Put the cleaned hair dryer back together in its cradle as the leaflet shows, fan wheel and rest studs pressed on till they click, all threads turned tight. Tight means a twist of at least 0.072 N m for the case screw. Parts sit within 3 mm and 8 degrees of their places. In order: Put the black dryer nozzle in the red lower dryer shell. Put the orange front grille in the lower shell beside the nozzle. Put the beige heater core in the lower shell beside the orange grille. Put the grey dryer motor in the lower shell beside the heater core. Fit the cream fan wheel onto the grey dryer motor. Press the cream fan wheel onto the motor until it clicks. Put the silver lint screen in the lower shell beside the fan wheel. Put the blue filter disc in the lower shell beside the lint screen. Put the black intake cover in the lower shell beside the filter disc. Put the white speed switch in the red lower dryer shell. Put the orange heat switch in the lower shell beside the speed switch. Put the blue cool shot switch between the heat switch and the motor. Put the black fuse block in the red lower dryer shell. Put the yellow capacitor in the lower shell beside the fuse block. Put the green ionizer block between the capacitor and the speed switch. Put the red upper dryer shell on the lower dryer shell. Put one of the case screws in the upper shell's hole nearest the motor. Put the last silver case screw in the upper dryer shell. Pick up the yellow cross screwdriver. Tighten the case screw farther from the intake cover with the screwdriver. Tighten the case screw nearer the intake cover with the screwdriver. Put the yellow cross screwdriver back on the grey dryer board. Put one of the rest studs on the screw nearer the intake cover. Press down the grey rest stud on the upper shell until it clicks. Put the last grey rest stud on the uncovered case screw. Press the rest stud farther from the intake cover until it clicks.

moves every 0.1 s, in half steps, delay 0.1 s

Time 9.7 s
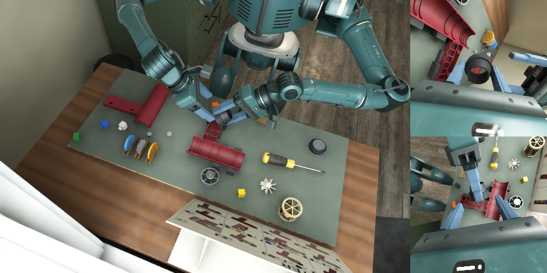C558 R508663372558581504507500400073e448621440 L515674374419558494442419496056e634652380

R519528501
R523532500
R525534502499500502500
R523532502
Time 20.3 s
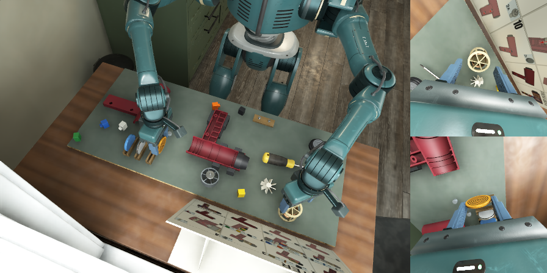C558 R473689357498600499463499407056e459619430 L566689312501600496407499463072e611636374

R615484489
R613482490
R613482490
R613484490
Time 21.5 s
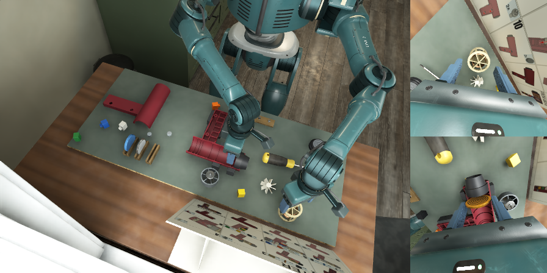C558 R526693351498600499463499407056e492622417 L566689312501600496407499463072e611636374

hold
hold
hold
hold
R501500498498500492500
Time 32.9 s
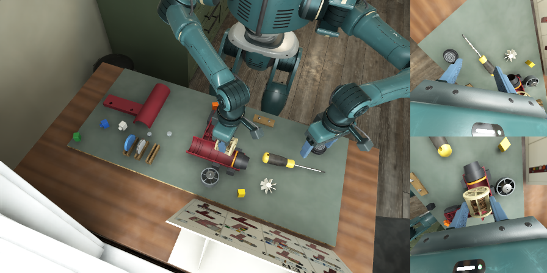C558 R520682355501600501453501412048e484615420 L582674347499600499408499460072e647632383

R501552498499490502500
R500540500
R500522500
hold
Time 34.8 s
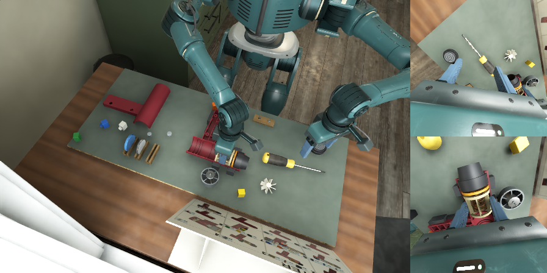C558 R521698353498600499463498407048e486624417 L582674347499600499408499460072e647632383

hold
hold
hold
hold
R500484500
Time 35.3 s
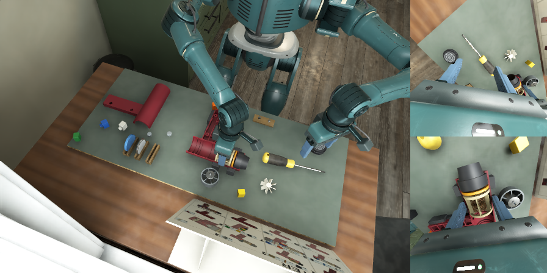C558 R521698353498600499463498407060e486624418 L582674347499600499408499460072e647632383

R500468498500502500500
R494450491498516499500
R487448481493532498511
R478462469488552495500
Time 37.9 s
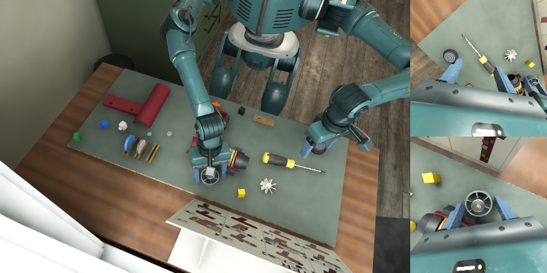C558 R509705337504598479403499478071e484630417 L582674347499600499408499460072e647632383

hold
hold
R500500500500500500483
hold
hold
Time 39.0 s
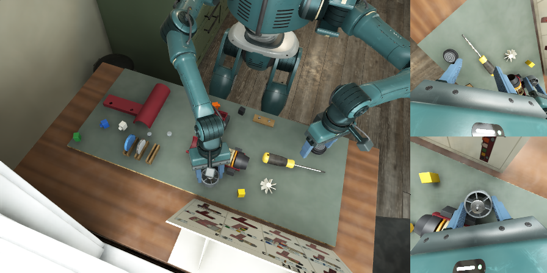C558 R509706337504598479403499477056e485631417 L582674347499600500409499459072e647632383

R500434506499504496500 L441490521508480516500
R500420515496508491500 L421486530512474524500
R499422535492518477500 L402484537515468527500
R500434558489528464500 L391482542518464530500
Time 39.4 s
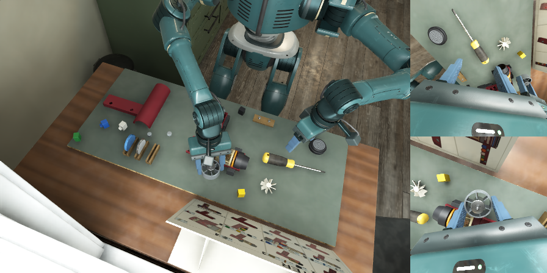C558 R509692339507597476402503482056e480622419 L568672352485599506417491445072e644633381

R499444577490534453500 L381478545522462531500
R501452584492536446500e388466586 L379476545527460532500
R501456586495536441500e396480595 L378476548529460532500
R499458587497536439500e402500599 L376476548533462531500
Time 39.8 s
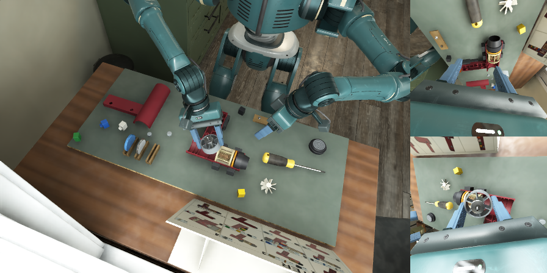C558 R509681355532588464407536505056e457611434 L544667362461591515439487422072e635636378

R498460581500530442500 L389478543532468527500
R500464572503524448500 L406480534529472524500
R499480554505518462500 L430484526521480517500
R500498533502510477500 L451490519516486513500
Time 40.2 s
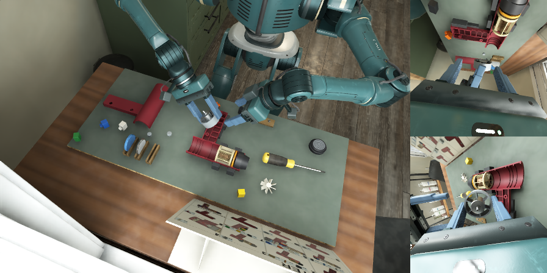C558 R509674372556570455431569522056e439613455 L521663371441578523460497409072e625640375

R500506515501504489500 L475494508e491496498
L492500502503498503500e498494499
R500500500 Le500500500
L502500500
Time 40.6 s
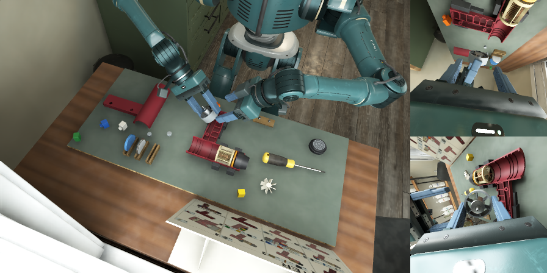C558 R509674375559566453437574525056e436617460 L517662373437574524464500407072e622640375

hold
hold
hold
L491512504
L479524507
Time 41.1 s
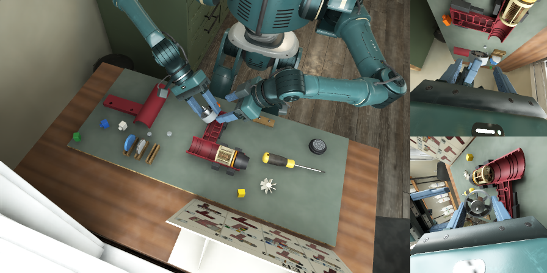C558 R509674375559566454437574525056e436616460 L517662373437574524464500407072e622641375

L470534512
L468534512500502500500
L470534512
L475530508
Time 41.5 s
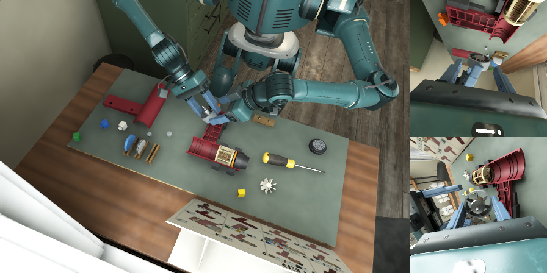C558 R509674375559566454437574525056e436616460 L511668375437574525463500407072e618644375

L487516505
hold
L500500500
L500500500500500500481
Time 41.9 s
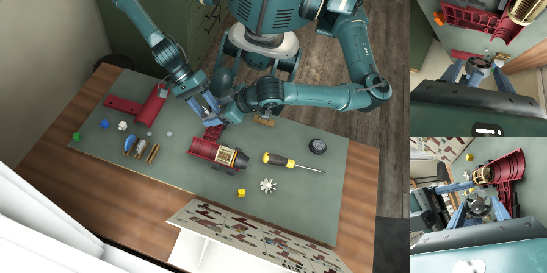C558 R509674375559566454437574525056e436616460 L508672376437574525463500407072e615645375

hold
hold
hold
hold
hold
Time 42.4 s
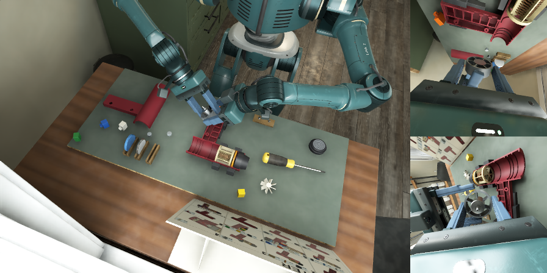C558 R509674375559566454437574525056e436616460 L508672376437574525463500407059e615645375

hold
hold
L500500500500500500496
hold
hold
R500500500500500500516
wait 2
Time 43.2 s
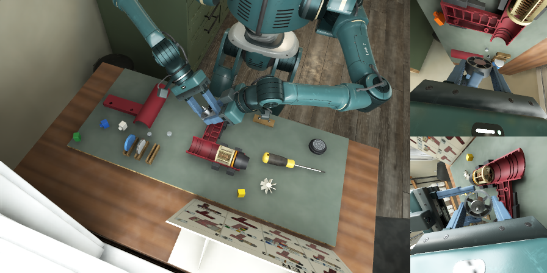C558 R509674375559566454437574525061e436616460 L508672376437574525463500407056e615645375

hold
hold
hold
R489490507
R479478516
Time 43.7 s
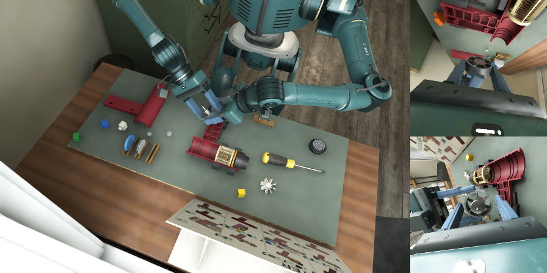C558 R509674375559566454437574525072e436616460 L508672376438574525463500407056e615645375

R466460527
R454456537502500501500 L500500498500500498500
R440476532512500514500 L502504491496500491500
R430504526524502529500 L503510481491500480500
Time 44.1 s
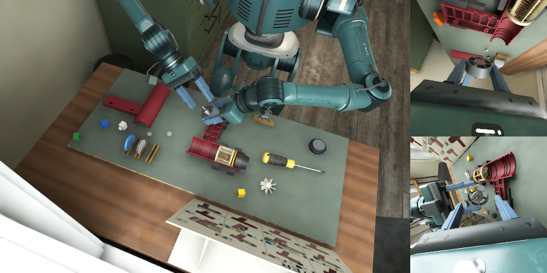C558 R501666381558567454436573526072e432616469 L508672376438575525463500407056e615645375

R423520522533502539500 L504518468487500464500
R417524523536504544500e521452484 L507524461482500455500
R412524527538504544500e526452479 L508524457481498449500
R412522527536504544500e525462475 L511526454479498450500
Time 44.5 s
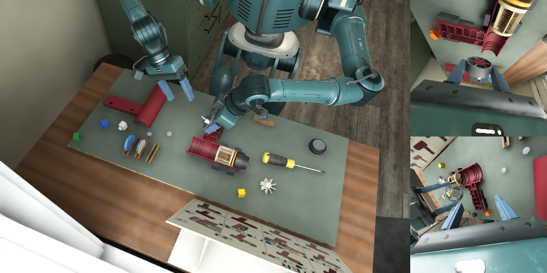C558 R484670386535589472420544542072e434608470 L509676369461591516462500407056e606638374

R418520525534504543500e519482470 L509532454479498450500
R423518522531504542500e515492469 L510542458482498453500
R438514518525504533500e510502473 L507550471487500466500
R459508510518502522500e505508480 L504554484492500484500
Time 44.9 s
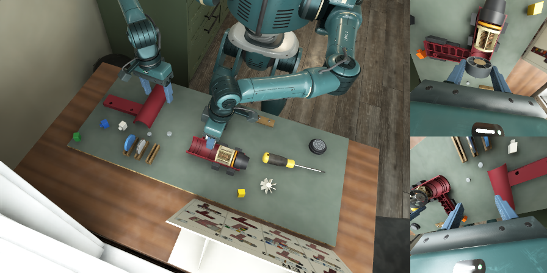C558 R467674391506600494414508551072e438604465 L511684360495600503464500407056e588631377

R481504505 L502552493496500493500
R494502501 L500540498
L498520500
hold
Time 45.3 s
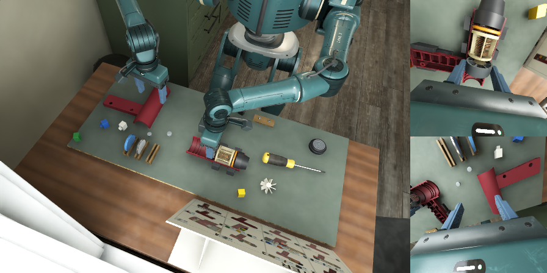C558 R463675392499600500414499551072e439605462 L511694358500600500464500407056e583635379

L500500500
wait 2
L504500501
L506502500
L504510499
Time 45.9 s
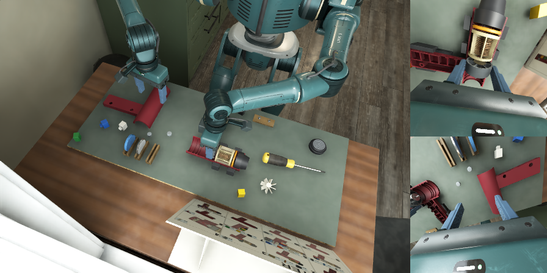C558 R463675392499600500414500551072e439605462 L511694359500600500464500407056e584635379

L502518500
L500522500
L500520500
L500514500
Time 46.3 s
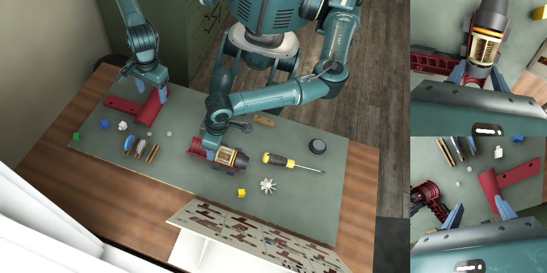C558 R463674392499600500414500551072e439605462 L512698359500600500464500407056e584637379

hold
hold
L500500500500500500512
hold
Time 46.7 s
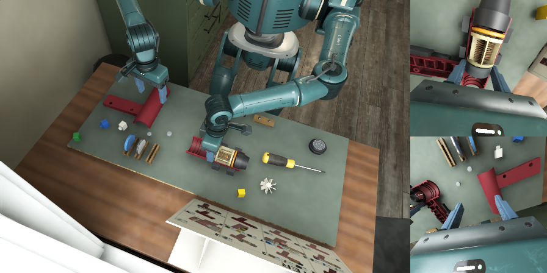C558 R463674392499600500414500551072e439605462 L512699358500600500464500407056e584638379

hold
hold
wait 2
L500484500
L500462500
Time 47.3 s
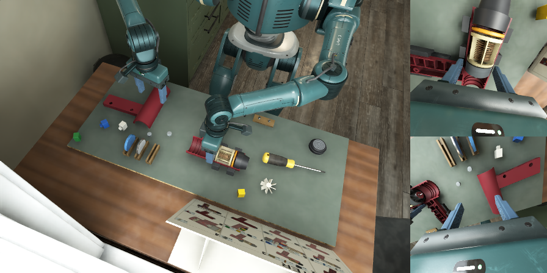C558 R463674392499600500414500551072e439605462 L512699358500600500464500407068e584638379

L507438494500504500500
L519428487500512500494
L550448469500530500500
L581484453500548500500
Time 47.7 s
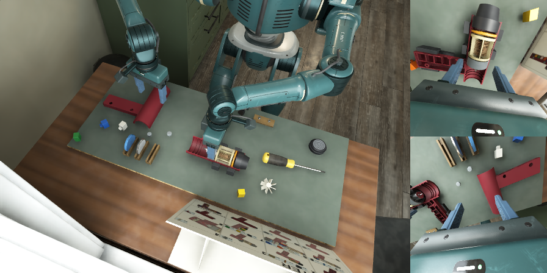C558 R463674392499600500414500551072e439605462 L514688357500600500460500408067e586632378

L600510439500558500500
R500500500 L605524436500562500500
L605528436500562500500
L600528439500560500500
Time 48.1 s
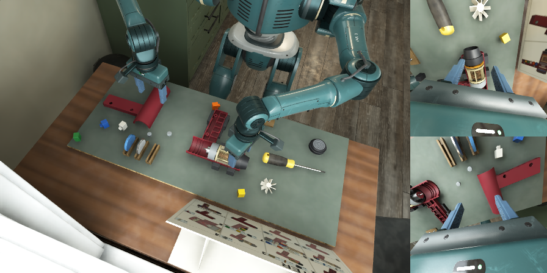C558 R463674392499600500414500551072e439605462 L533688345499600499428499431062e603632374

L589528446501554498500
L575528454500544498500
L543530475500526500500
L518534489500512500500
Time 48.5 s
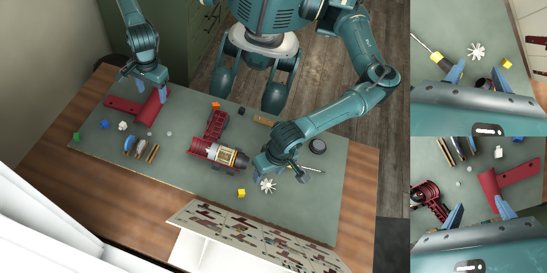C558 R463675392499600500414500551072e439605462 L551694334499600500407499463062e615635374

L503522497
L500508500
hold
hold
hold
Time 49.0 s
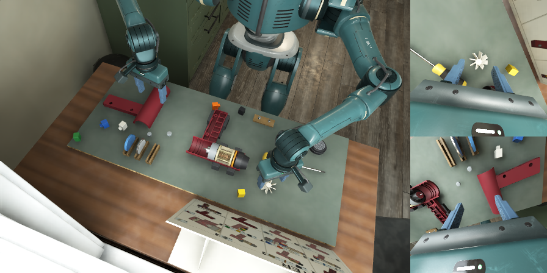C558 R463674392499600500414500551072e439605462 L554698332499600500405499468062e617637374

L500518500
L500534500
L500542500
L498536499
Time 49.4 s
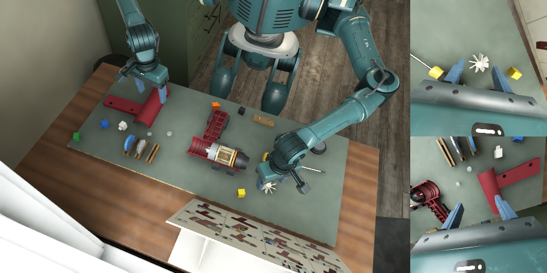C558 R463675392499600500414500551072e439605462 L554703332499600500405499468062e616639374

L500524500
L500508500
hold
hold
L500500500500500500483
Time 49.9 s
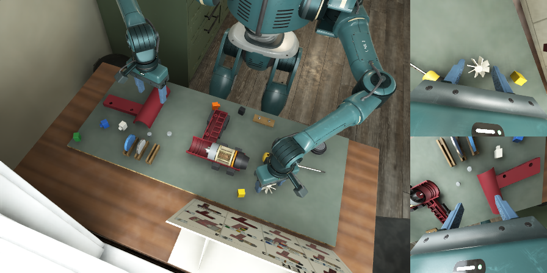C558 R463674392499600500414500551072e439605462 L554707332499600500405499468062e616642375

hold
hold
hold
L500500500500500500496
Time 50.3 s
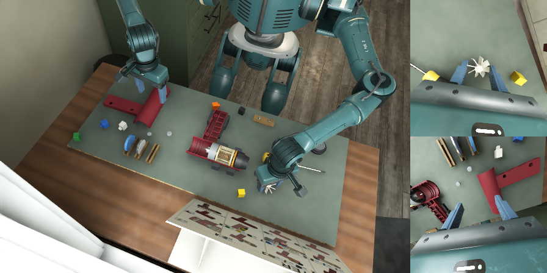C558 R463675392499600500414500551072e439605462 L554707332499600500405499468047e616642374

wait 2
R508500498498488499460 L500486500
R519498493495474497460 L499468502
R532494490490458494461 L495448505502500501500
R542494487485444491500 L489434515508500506500
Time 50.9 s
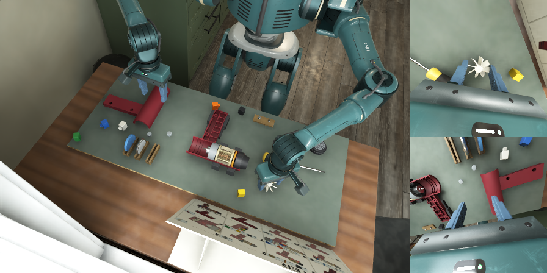C558 R465674392500600498410501543059e438605462 L554704332499600500405499468047e616640374

R548492486483432490500 L471434540519498518500
R550492485480428493500 L452440564530498528500
R553490482478426495500 L444448578538498534500
R553490482476428496500e499508496 L440454581538498536500
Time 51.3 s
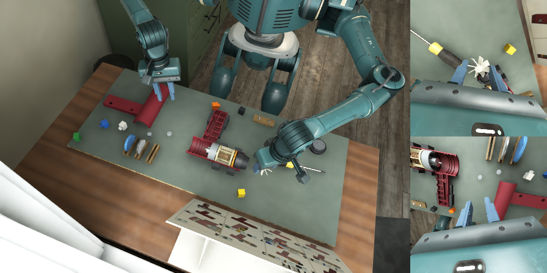C558 R476673388510599487401509491029e437608462 L546689342485598515406490467047e618637374

R553492482473428499500e499508496 L440454581538496536500
R554492484471428499500e497512497 L442454579538498536500
R554490484469428502500e499514494 L448456571535498532500
R551490483468432504500e499514494 L459464558529498526500e505516503
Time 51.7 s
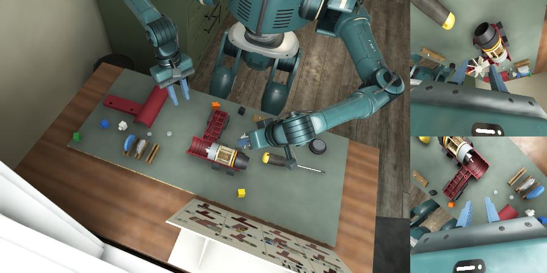C558 R487671384521595477420503440029e437610461 L534679359461583540411477460047e620641375

R553490482467432506500e500514492 L470472543521498519500
R552490485465432507500e501514489 L480482528514500513500
R552490485463432509500 L489492513508500506500
R552488485461436510500
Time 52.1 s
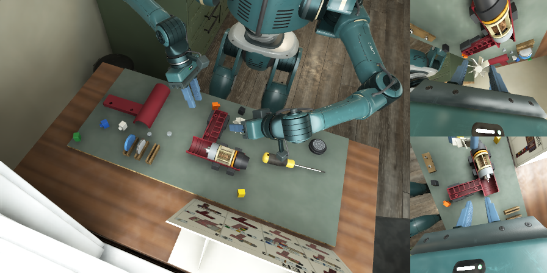C558 R499668381530589467459481411029e437613460 L529674368451571551415472456047e621644375

R551488483460438512500
R551490483458438515500
R551490483457440517500
R554490484455440518500e508506483 L500500500
